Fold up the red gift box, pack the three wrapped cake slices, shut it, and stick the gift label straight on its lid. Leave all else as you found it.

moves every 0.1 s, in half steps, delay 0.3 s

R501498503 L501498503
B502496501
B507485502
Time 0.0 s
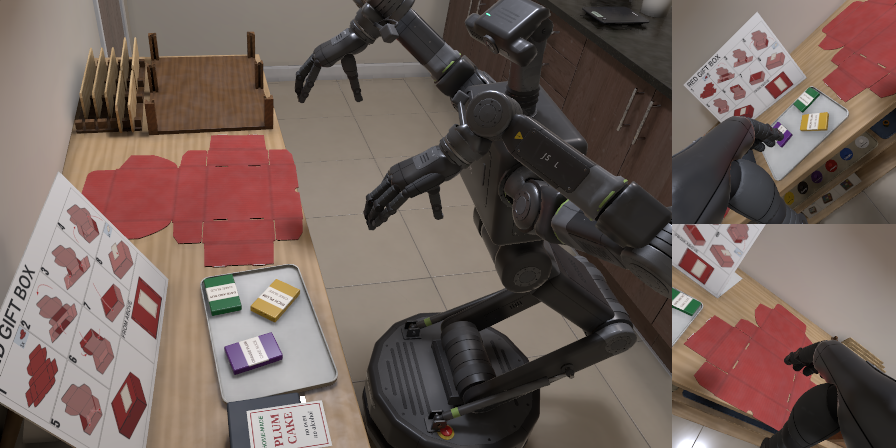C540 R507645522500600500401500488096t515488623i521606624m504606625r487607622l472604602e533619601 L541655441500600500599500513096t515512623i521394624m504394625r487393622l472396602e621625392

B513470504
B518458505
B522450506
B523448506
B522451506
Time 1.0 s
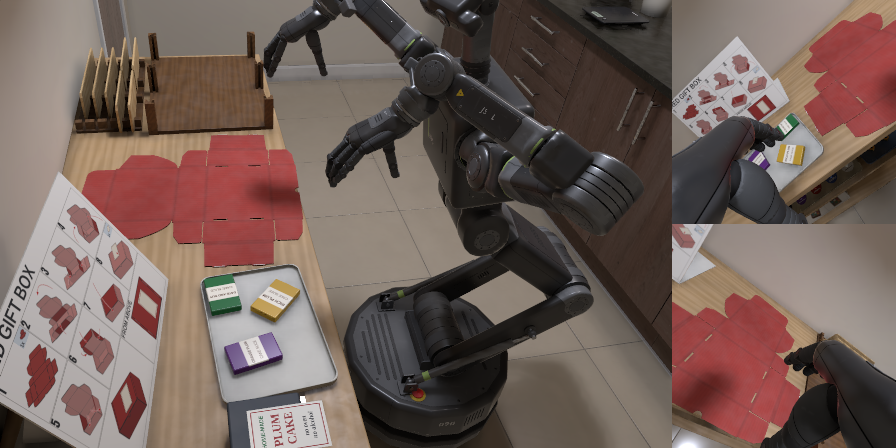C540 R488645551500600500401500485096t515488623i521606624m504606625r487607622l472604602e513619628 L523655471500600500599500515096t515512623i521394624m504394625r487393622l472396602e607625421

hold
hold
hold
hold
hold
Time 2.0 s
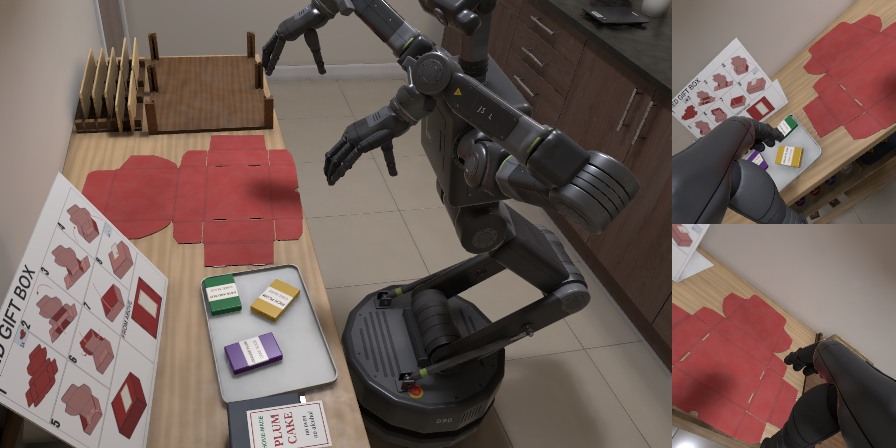C540 R488645551500600500401500485096t515488623i521606624m504606625r487607622l472604602e511619631 L524655471500600500599500515096t515512623i521394624m504394625r487393622l472396602e605625424

Lt522410454i505471477m500462480r496468480l490485487
L501498503t491430459m500475485r496475482l490484485
Li501494493l493489488
Lt488487492i499501501m500497497r499499499l497497496
Lt494502503i494520517m500517512r500510508l499500500
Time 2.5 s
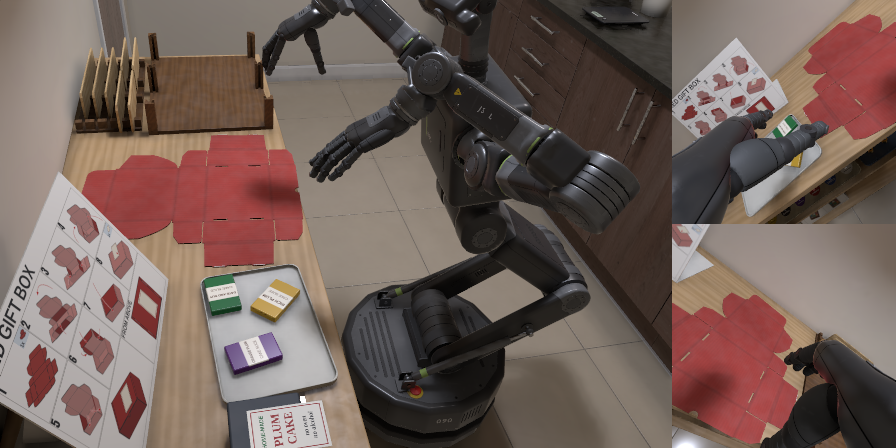C540 R488645551500600500401500485096t515488623i521606624m504606625r487607622l472604602e511619631 L524655471500600500599500515051t578424591i526361602m504356611r484366608l465387596e605625424

Lt493517511i491552527m500561519r502547520l502519513
Lt483531512i492578522m501597492r505588500l509555514
Lt472542504i497569509m502586458r507588462l516578487
Lt471539494i499538498r506555446l514562461
Ll511528458
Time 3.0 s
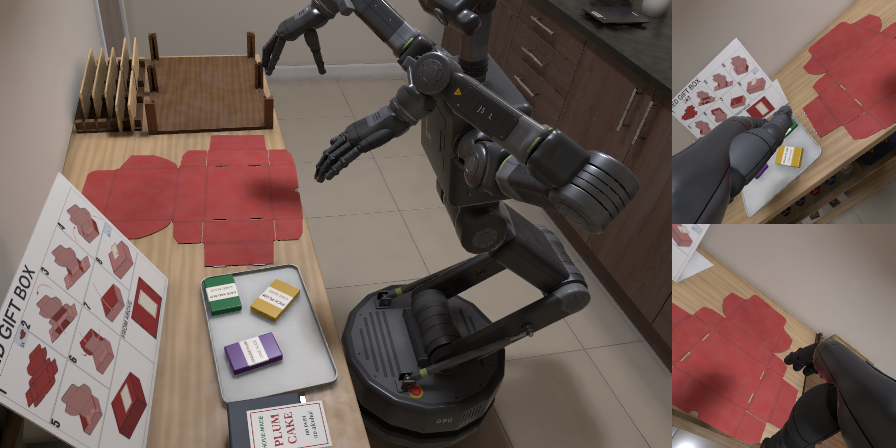C540 R488645551500600500401500485096t515488623i521606624m504606625r487607622l472604602e511619631 L524655471500600500599500515000t553415588i517409628m503410625r484405620l464400601e605625424

Lt488515497i500507498m500502493
Lt494506498m500500495
Rt504502501i500502499 Lt497503498i500503499l500500498
Rt531521502i501510496m500507499r500502499 Lt498501498i500502499
Rt556551491i503526485m500518496r499512496l498504498
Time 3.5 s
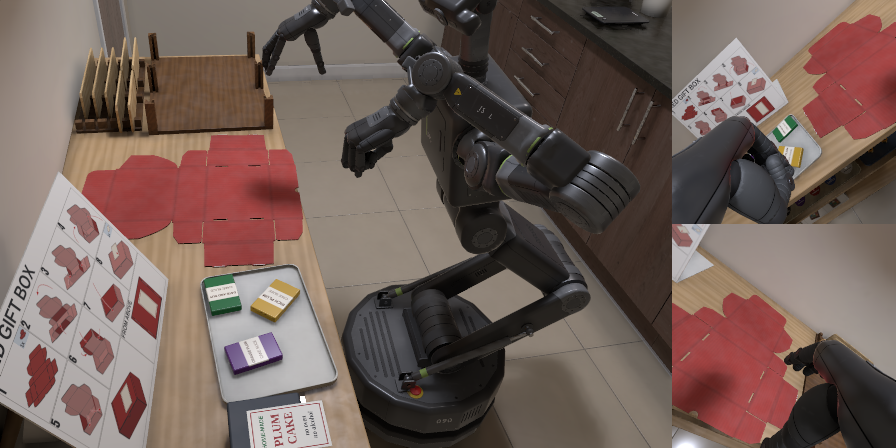C540 R488645551500600500401500485096t515488623i521606624m504606625r487607622l472604602e511619631 L524655471500600500599500515000t524454582i517449626m506457578r490460567l477461561e605625424

Rt556579471i505534477m500532489r497520491l494509493 Li500498501
Rt522590454i505529477m500537480r496533479l490515487 Li500498501
Rt491570460m501525485r496525482l490516485
Rt480540476m501512491l493511488
Rt488513492i499499501m500504496r499500500l497503496
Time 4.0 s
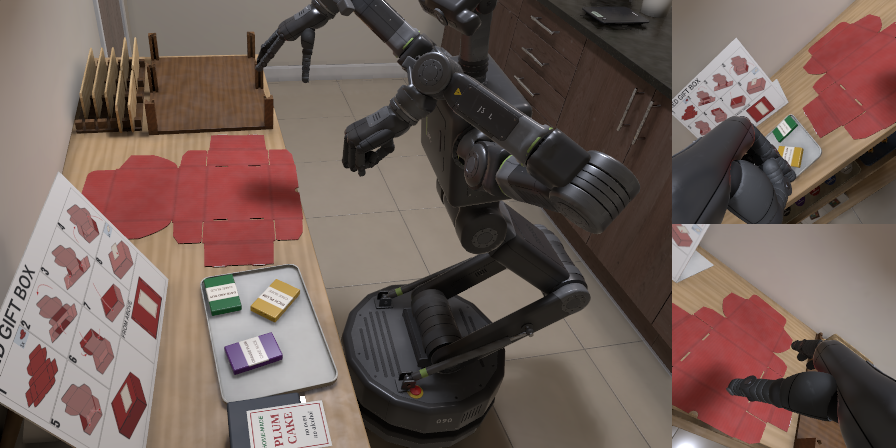C540 R488645551500600500401500485060t580562600i525637605m504638615r485627613l467611598e511619631 L524655471500600500599500515000t521456581i518453624m506456574r490460566l477461560e605625424

Rt493498504i494479518m499483512r500490508l499500500
Rt492482511i490447529m499438519r502453520l502481513
Rt483468512i491421523m501402492r505413499l509445514
Rt472458503i497430510m502414457r507412462l516422487
Rt471460496i500459499m500454450r506445446l514438461
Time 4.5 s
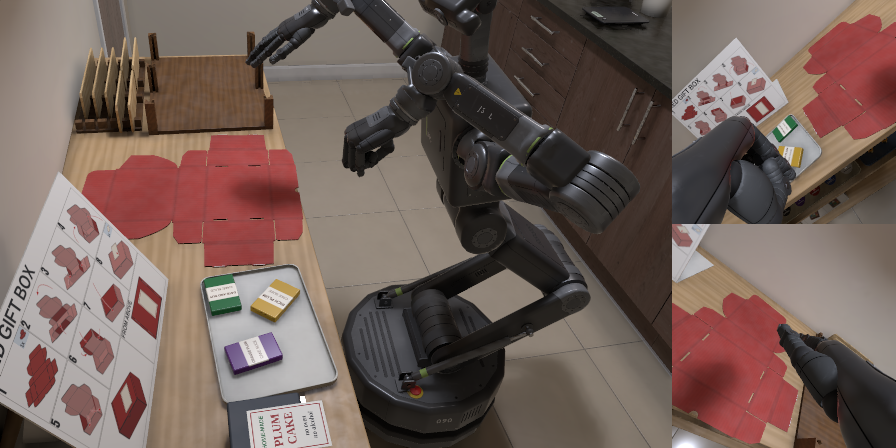C540 R488645551500600500401500485015t558595582i521622616m504629619r483627611l461618591e511619631 L524655471500600500599500515000t521456580i518452625m506456574r490460566l477461560e605625424

Rt479473493m500487473r503484461l511472458
Rt488485497i499498499m501499492
Rt495495497i500495499m501500497r500500497
Rt497498498l500500498
L500498500
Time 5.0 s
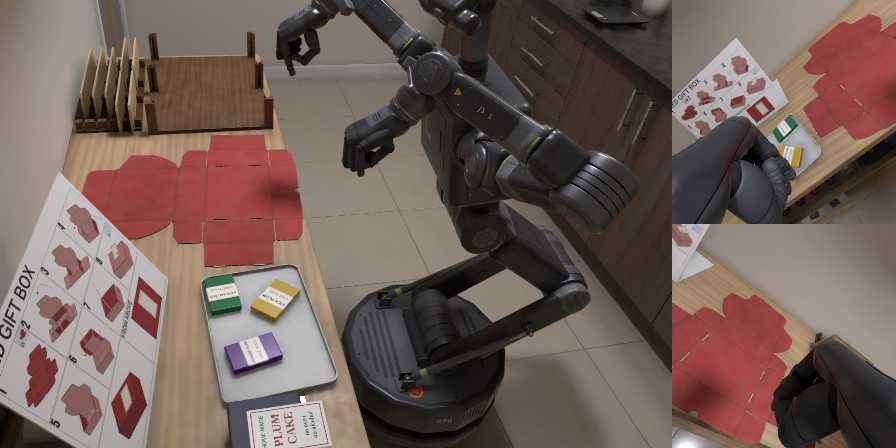C540 R488645551500600500401500485000t525548583i517554626m506544577r490540568l477539563e511619631 L524655471500600500599500515000t521456580i518452625m506456574r490460566l477461560e605625424

Ri500497499 L500498496502498501500
L500500491504496502500e508510497
L500502487505496503500e512512497
R501498503 L499502484505494504500e514516493
L497502479506492505500e513522491
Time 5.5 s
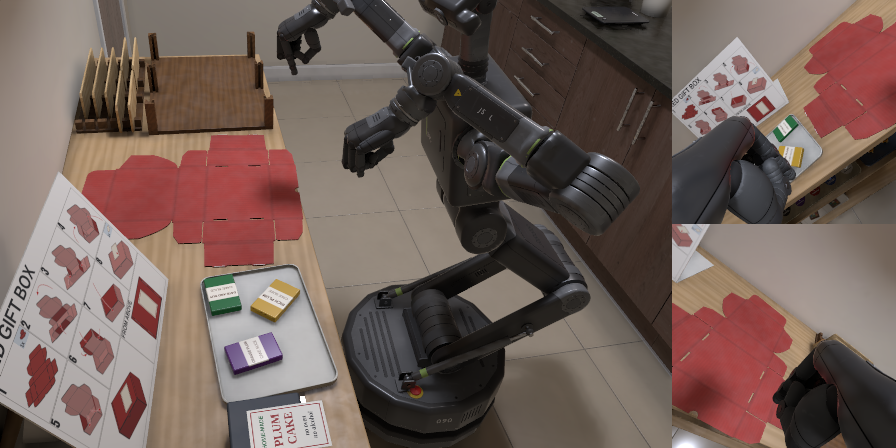C540 R488645551500600500401500485000t521545580i517548625m506544574r490540566l477539560e511619631 L523655471500600501599500516000t521456580i518452625m506456574r490460566l477461560e605626424

L496506476506492505500e513528491
L495508473509492504500e516532490
L495512473511492505500e514536489
L492514474513494506500e513542486
L491518476513494506500e509544486
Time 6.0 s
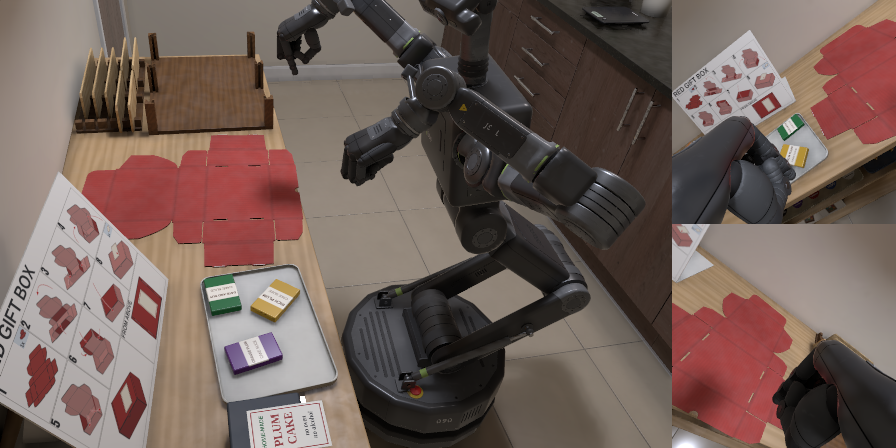C540 R488645551500600500401500485000t521545580i517548624m506544574r490540566l477539560e511619631 L522657465496600507597503522000t521456580i518452625m506456574r490460566l477461560e609631422

L489520477513494506500e506546487
L484522482513496506500e502548487
L481526489513498506500
L478530494513500506500e488552488
L475530501512502503500e480550486
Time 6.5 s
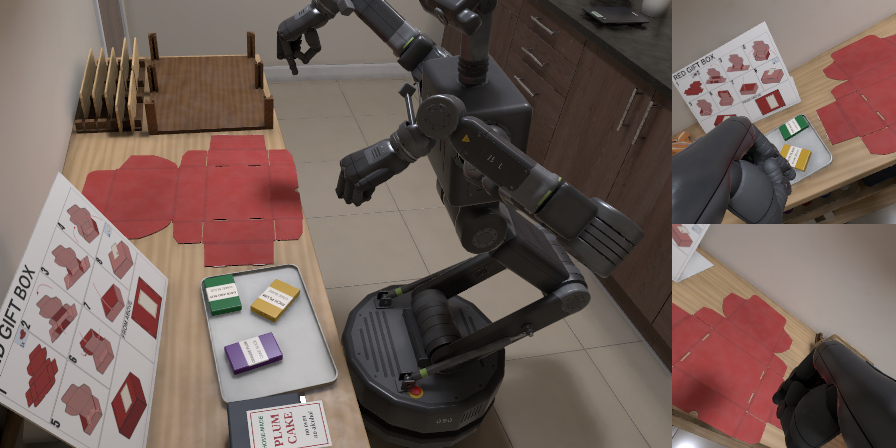C540 R488645551500600500401500485000t521545580i517548624m506544574r490540566l477539560e511619631 L520662458490598518596505528000t521456580i518452625m506456574r490460566l477461560e612642418

L472530509512504503500e473548487
L468530516509506504500e468542489
L467528524507508503500e464534492
L465528532505510503500
L463528536503512504500e452528495
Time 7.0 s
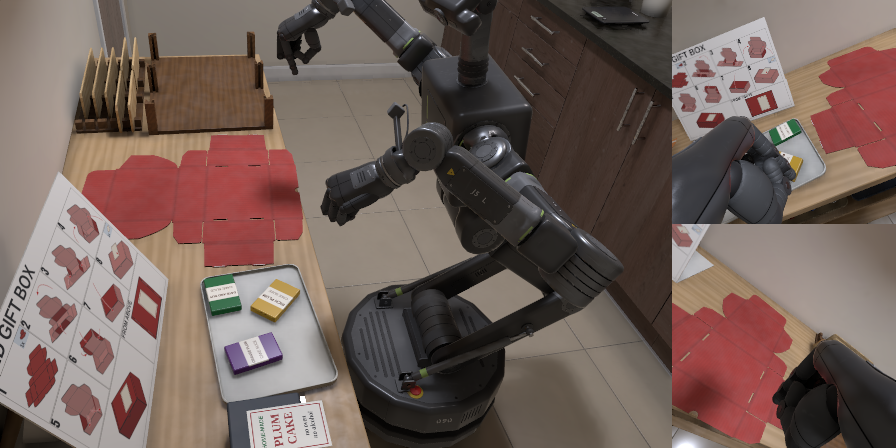C540 R488645551500600500401500485000t521545580i517548624m506544574r490540566l477539560e511619631 L513670458487595530596505527000t521456580i518452625m506456574r490460566l477461560e608655415

Re502496501 L463526540501514503500e451520497
L466522544498514504500e451508497
L469518547494514504500e447500499
L471518548493514501500e446494501
L471516546490514502500e447488504
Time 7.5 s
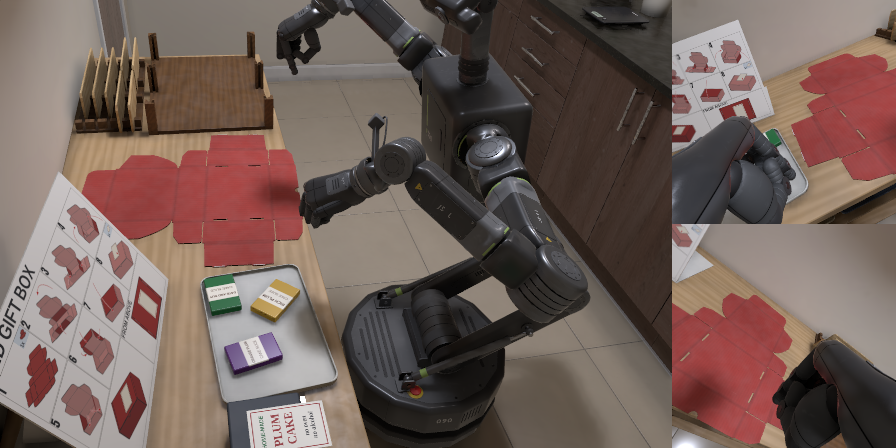C540 R488645551500600500401500485000t521545580i517548624m506544574r490540566l477539560e511619631 L503678468488593534599507516000t521456580i518452625m506456574r490460566l477461560e593663413

L476516542488514501500e451484506
L479516539488512503500e460480505
L482512534488510503500e463474507
L485510531486510502500e465470508
L488510525486510502500e470476508
